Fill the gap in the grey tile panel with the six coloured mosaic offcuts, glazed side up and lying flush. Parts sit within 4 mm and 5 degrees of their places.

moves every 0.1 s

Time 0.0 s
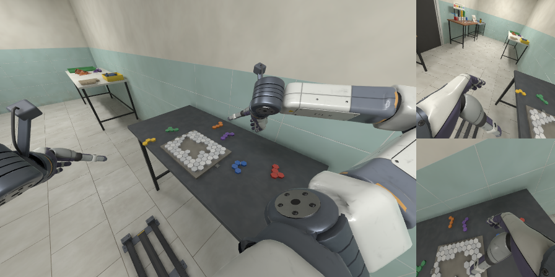C535 R530567373451564559587533536096t515488623i521606624m504606625r487607622l472604602e606531303 L408570323520566573598494479096t515512623i521394624m504394625r487393622l472396602e374567222 E455535

hold
Lm500502500
Li498500500m500519499r500511501l500502501
Li496500500m500544485r500542494l502524507
Li495500500m501555462r502563467l506554496
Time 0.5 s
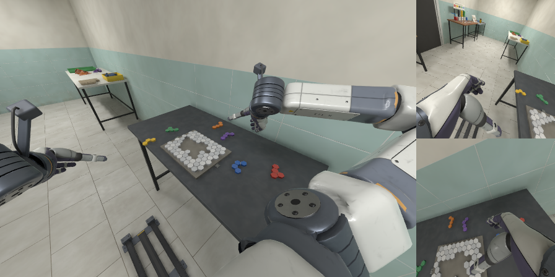C535 R530567373451564559587533536096t515488623i521606624m504606625r487607622l472604602e606531303 L408570323520566573598494479086t515512623i518395624m504428617r487423620l473411608e374567222 E455535

Lm502541456r503551448l507561468
Li498500500m502517469r502523457l505538455
Ll501511465
Lm500501494l500500486
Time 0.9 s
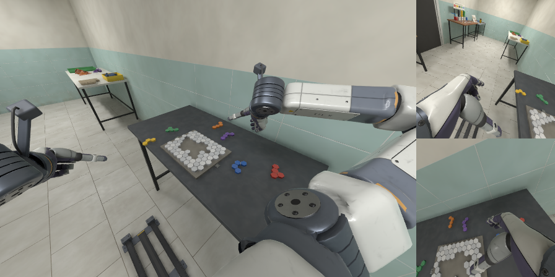C535 R530567373451564559587533536096t515488623i521606624m504606625r487607622l472604602e606531303 L408570323520566573598494479072t515512623i516395624m506456578r490460571l478462564e374567222 E455535

Lm500500496r500500498l501500497
Lr500500498l501500498 B500500498
Lr500500498 B502500493
Lr500500498l500500498 B504500486
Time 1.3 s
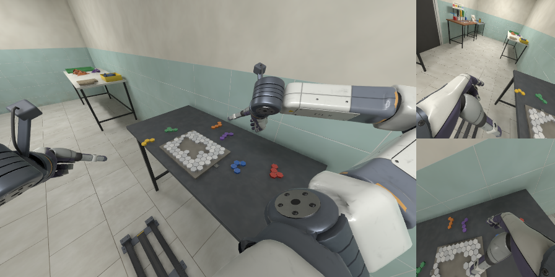C535 R530567373451564559587533536096t515488623i521606624m504606625r487607622l472604602e606531303 L408570323520566573598494479072t515512623i515395624m506456575r490461569l479462562e374567222 E455535

Lr500500498 B505500479
Ll500500499 B507500472
Lr500499499l500499499 B509500464
Lr500499499 B511501457
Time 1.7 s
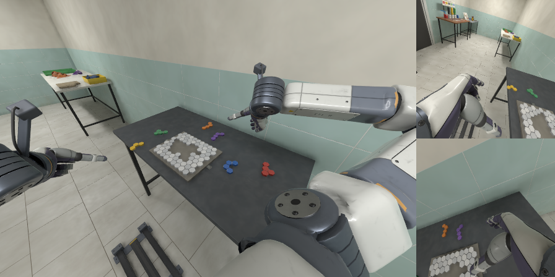C535 R530567373451564559587533537096t515488623i521606624m504606625r487607622l472604602e605531304 L408570323520566573598494479072t515512623i515394624m506456575r490460567l479461560e374567220 E455535

B513501451
B515502446
B518503440
B519504435
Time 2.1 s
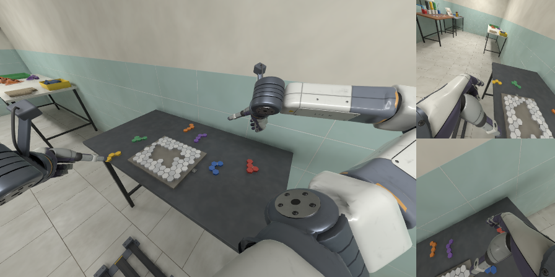C535 R530567373451564559587533537096t515488623i521606624m504606625r487607622l472604602e605531305 L408570323520566573598494479072t515512623i515394624m506456575r490460566l479461560e375567219 E455535

B521505430
B522506425
B523508421
B524510418
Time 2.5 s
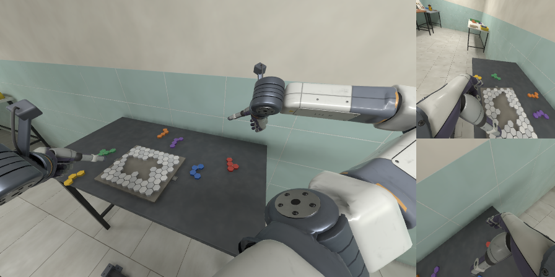C535 R530567373450564559587534537096t515488623i521606624m504606625r487607622l472604602e605531305 L408570323520566572598494479072t515512623i515394624m506456575r490460566l479461560e375567218 E455535

B525512416
B525514415
B525516411
B524517411
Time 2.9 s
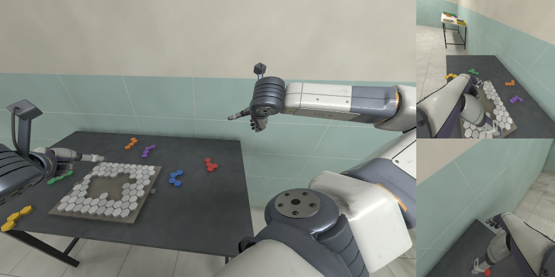C535 R530567373450564559587534537096t515488623i521606624m504606625r487607622l472604602e605531306 L408570323520566572598494479072t515512623i515394624m506456575r490460566l479461560e376567218 E455535

B523519410
B521521412
B520522413
B519522414
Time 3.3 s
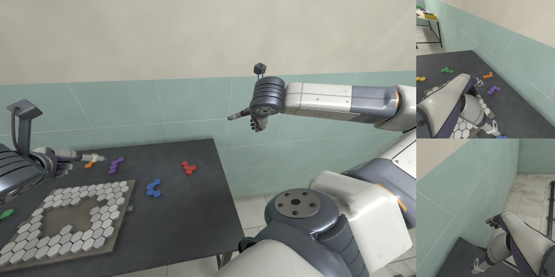C535 R530567373450564559587534537096t515488623i521606624m504606625r487607622l472604602e606531303 L408570323520566572598494479072t515512623i515394624m506456575r490460566l479461560e374567223 E455535

B516522415
B513522418
B512522421
B510521426
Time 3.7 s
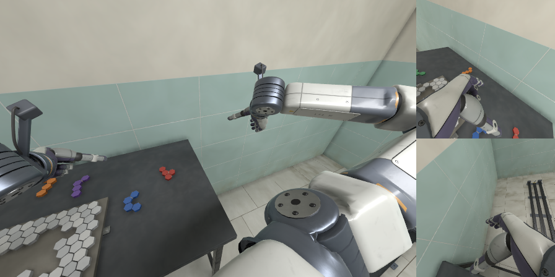C535 R530567373450564559587534537096t515488623i521606624m504606625r487607622l472604602e605531306 L408570323520566572598494479072t515512623i515394624m506456575r490460566l479461560e375567220 E455535

B508519430
B506518435
B504516441
B503514446
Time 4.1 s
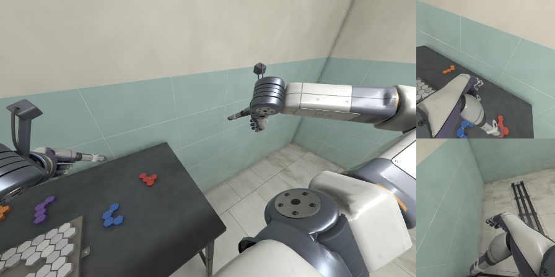C535 R530567373451564559587534537096t515488623i521606624m504606625r487607622l472604602e605531305 L408570323520566572598494479072t515512623i515394624m506456575r490460566l479461560e375567220 E455535

B503512451
B502511457
B501509465
B500508471
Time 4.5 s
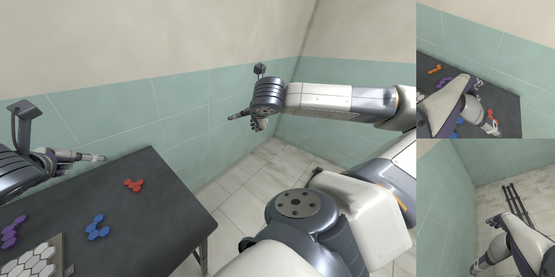C535 R530567373451564559587533537096t515488623i521606624m504606625r487607622l472604602e607531303 L408570323520566572598494479072t515512623i515394624m506456575r490460566l479461560e374567222 E455535

B500506478
B500504485
hold
hold
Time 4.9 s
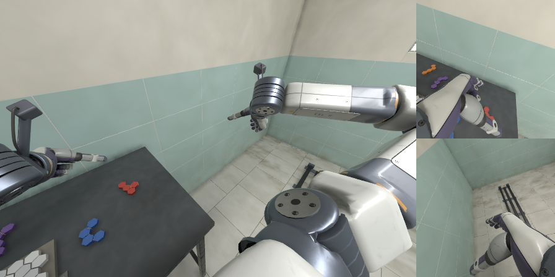C535 R530567373451564559587533537096t515488623i521606624m504606625r487607622l472604602e606531303 L408570323520566573598494479072t515512623i515394624m506456575r490460566l479461560e374567223 E455535

hold
hold
hold
E509500
E530500
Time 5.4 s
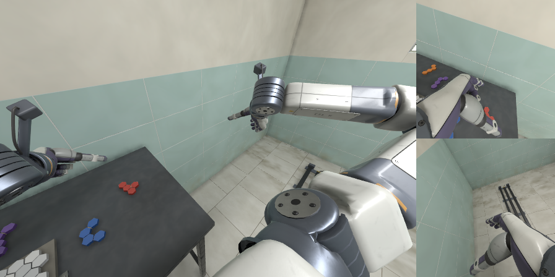C535 R531567373451564559587533536096t515488623i521606624m504606625r487607622l472604602e607531302 L408570323520566572597494478072t515512623i515394624m506456575r490460566l479461560e374567223 E456535

E561500
E594500
E624500
E647500
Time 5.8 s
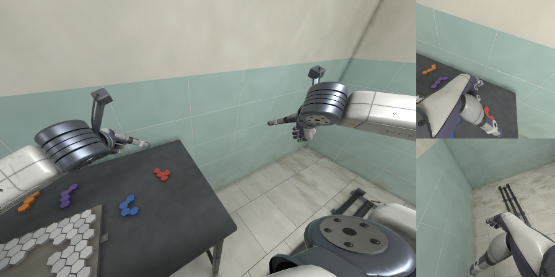C535 R575567355472564572594533507096t515488623i521606624m504606625r487607622l472604602e625531264 L442570346542566562586494449072t515512623i515394624m506456575r490460566l479461560e379567262 E474535

E660500
E664500
E657500
E640500
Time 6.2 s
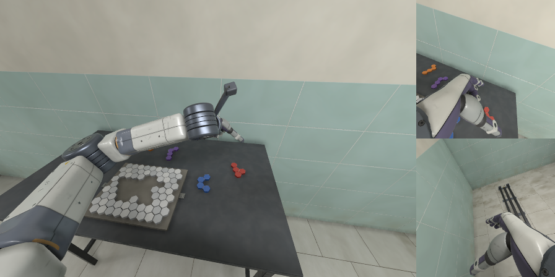C535 R637567279522564574578533447096t515488623i521606624m504606625r487607622l472604602e620531177 L527570354572566523536494407072t515512623i515394624m506456575r490460566l479461560e425567327 E512535

E614500
E581500
E547500
hold
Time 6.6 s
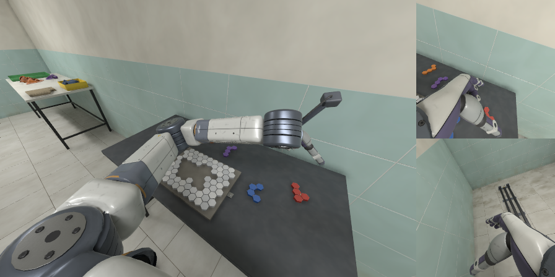C535 R645567219550564559551533421096t515488623i521606624m504606625r487607622l472604602e590531132 L575570331575566493496494400072t515512623i515394624m506456575r490460566l479461560e470567347 E536535

hold
hold
hold
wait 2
L501501500501501501500t500492502i500507502
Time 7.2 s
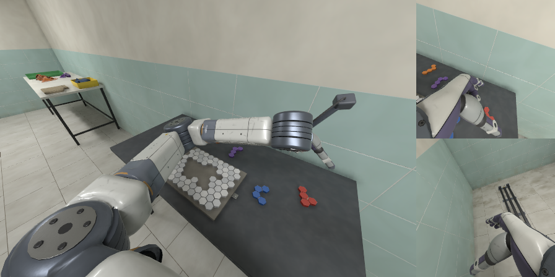C535 R645567215551564557549533419096t515488623i521606624m504606625r487607622l472604602e587531129 L578570329575566491493494400072t515512623i515394624m506456575r490460566l479461560e474567348 E537535

L502503501501503503500t500488501i500511501
L505506501503505505500t500489501i500512501
L507509502504507507500t500490498i500512495
L509513502505510509500t500491493i500512487
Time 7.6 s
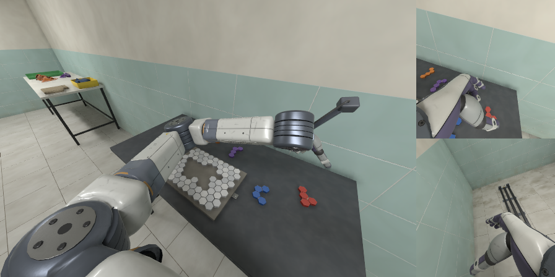C535 R645567215551564557549533419096t515488623i521606624m504606625r487607622l472604602e587531129 L579572329571569489489496401054t515500625i516407625m506456575r490460566l479461560e474566348 E537535

L510515503506512511500t500488486i501513483
L510517503507514511500t501489484i501510487
L511517503507514511500t501490488i500503494
L511518503507515511500t500495495i500503499
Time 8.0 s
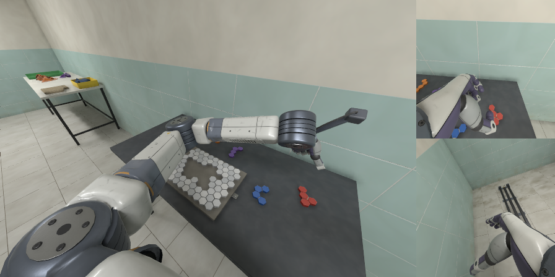C535 R645567215551564557549533419096t515488623i521606624m504606625r487607622l472604602e587531129 L582578330558580484472501404031t516486610i516424608m506456575r490460566l479461560e476566347 E537535

L511517502507515511500t500497498
L511518502507516510500t500498500i500502500m500500499e505495499
L510518503507516510500t500494499i500505499m500500497r500500497l500500498
L510518504507516510500t500499500i500500499m500501500r500500499l501500500
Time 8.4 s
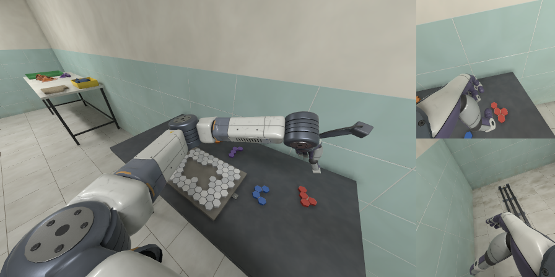C535 R645567215551564557549533419096t515488623i521606624m504606625r487607622l472604602e587531129 L586586331540590482450505414023t516480606i516427607m506456574r490460566l478461559e478564347 E537535

L510519503507516509500t500501500i500499500m500500501
L510519502507517508500r500500501l500500501
L510519502507517508500r500500501
L510520503507517508500
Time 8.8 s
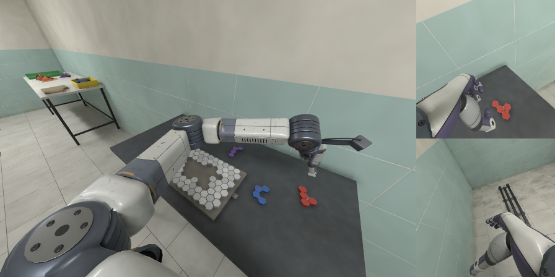C535 R645567215551564557549533419096t515488623i521606624m504606625r487607622l472604602e587531129 L590594332525595483431505428025t516481606i516426607m506456575r490460566l479461560e481564346 E537535

L510522503507517507500
L509525503506517506500
L509528502506517506500
L509531502507518506500e508505496
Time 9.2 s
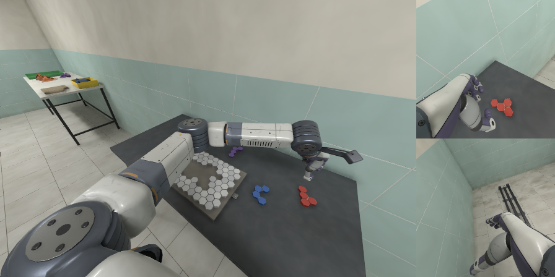C535 R645567215551564557549533419096t515488623i521606624m504606625r487607622l472604602e587531129 L593602333513598487417504444025t516481606i516426607m506456575r490460566l478461560e485566344 E537535

L509534502507518505500
L509539503507518504500
L508541502506516504500
L506537503505514503500
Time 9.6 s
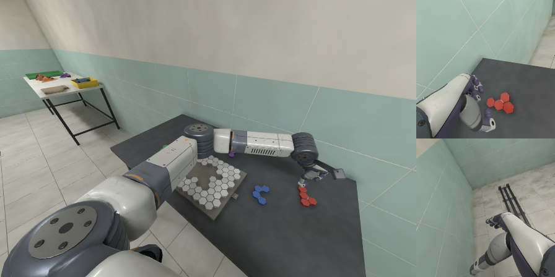C535 R645567215551564557549533419096t515488623i521606624m504606625r487607622l472604602e587531129 L596619335503600495405501468025t516481606i516426607m506456575r490460566l478461560e489571342 E537535

L505532501504513502500
L504526502504509501500
L503523500503506501500
L502517500
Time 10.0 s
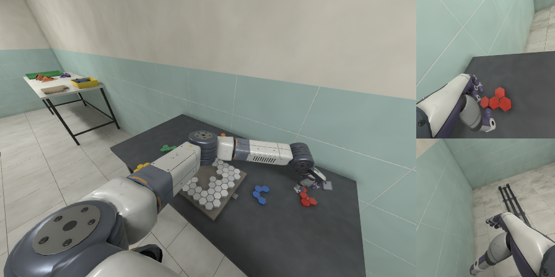C535 R645567215551564557549533419096t515488623i521606624m504606625r487607622l472604602e587531129 L598630335500600500402500481025t516481606i516426607m506456575r490460566l478461560e492576340 E537535

L501512500500502500500
L500506501
hold
hold
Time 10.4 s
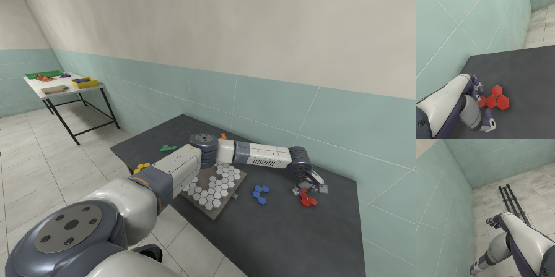C535 R645567215551564557549533419096t515488623i521606624m504606625r487607622l472604602e587531129 L598633335500600500401500483025t516481606i516426607m506456575r490460566l478461560e492578339 E537535

hold
hold
L500503499
L500507498
L500512498e502502499
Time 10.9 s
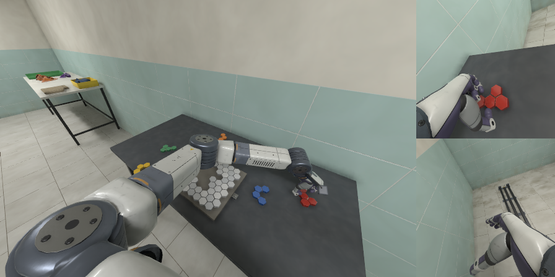C535 R645567215551564557549533419096t515488623i521606624m504606625r487607622l472604602e587531129 L598635335500600500401500483025t516481606i516426607m506456575r490460566l478461560e492578339 E537535

L500513499
L500511500
L500508499
L501504500
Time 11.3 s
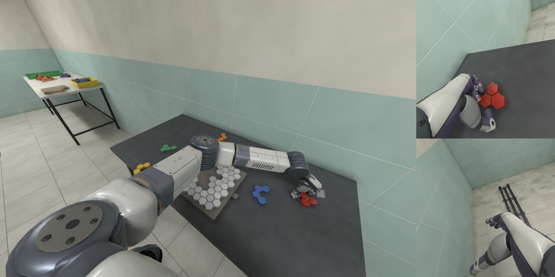C535 R645567215551564557549533419096t515488623i521606624m504606625r487607622l472604602e587531129 L598639335500600500401500483025t516481606i516426607m506456575r490460566l478461560e492579338 E537535

hold
L500500500
Lt501496500i501505500
hold
Li500505500
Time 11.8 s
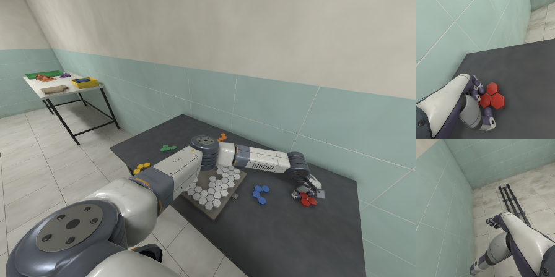C535 R645567215551564557549533419096t515488623i521606624m504606625r487607622l472604602e587531129 L598639335500600500401500483020t517478606i517429607m506456575r490460566l478461560e492580338 E537535

Lt500498500i500505500
Lt500497500i500504500
Li500505500
Li500499500
Lt500498499i501503499m500500499r500500499l501500499
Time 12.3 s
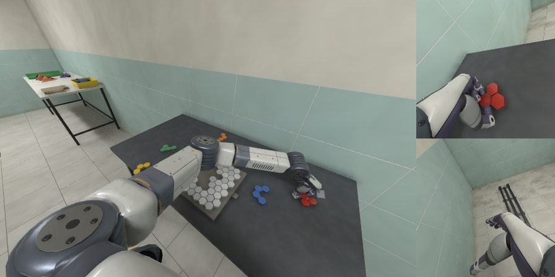C535 R645567215551564557549533419096t515488623i521606624m504606625r487607622l472604602e587531129 L598639335500600500401500483015t517475607i517434608m506456575r490460566l478461560e492580338 E537535

Lt500494498i501507497m500500497r500500497l501500497
Lt501491497i502510496
Lm500500497r500500497l501500497
Lt501490496i502511495m500500497r500500497l501500498
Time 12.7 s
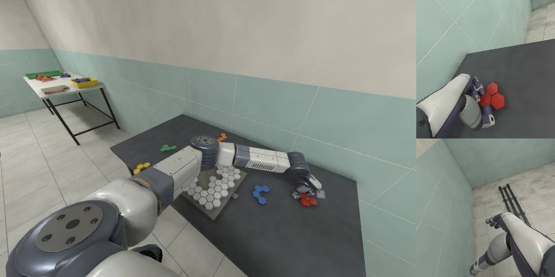C535 R645567215551564557549533419096t515488623i521606624m504606625r487607622l472604602e587531129 L598639335500600500401500483014t517474607i518434608m506456571r490460563l479461557e492580338 E537535

Lm500500497l501500498
Lm500500497r500500497l500500498
Lm500500497l500500498
hold
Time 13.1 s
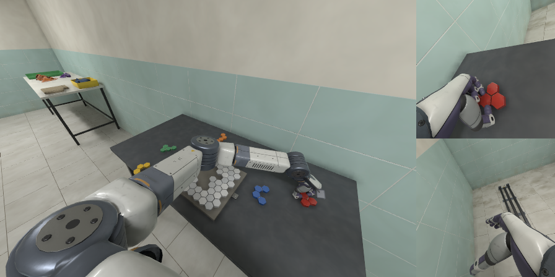C535 R645567215551564557549533419096t515488623i521606624m504606625r487607622l472604602e587531129 L598639335500600500401500483014t518474607i518434608m506456568r490460560l479461554e492580338 E537535

L500498500m500500497r500499497l500499498
L500493500
L499485501m500500497l500499498
L495476502501502500500
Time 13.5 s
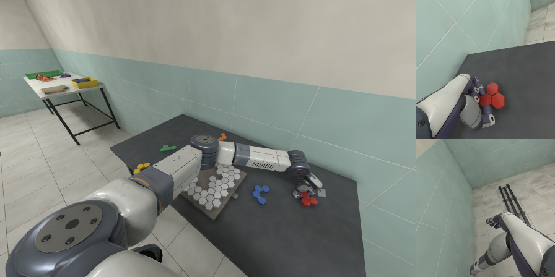C535 R645567215551564557549533419096t515488623i521606624m504606625r487607622l472604602e587531129 L598636335500600500401500483014t518474607i518434608m506456564r490459557l479460552e492579339 E537535

L486473505500506500500m500499498r500499499l500499499
L473473511500512500500
L462481515500517500500
L456489517500520500500r499498499
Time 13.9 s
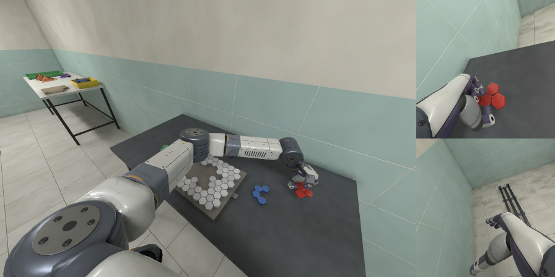C535 R645567215551564558549534419096t515488623i521606624m504606625r487607622l472604602e587531129 L589626338500600501400500497015t518474607i518434608m506455563r490459556l478459551e482575344 E537535

L454496517499521500500
L454499518499521501500e460500509
L454500517500521501500
L454500518500521501500
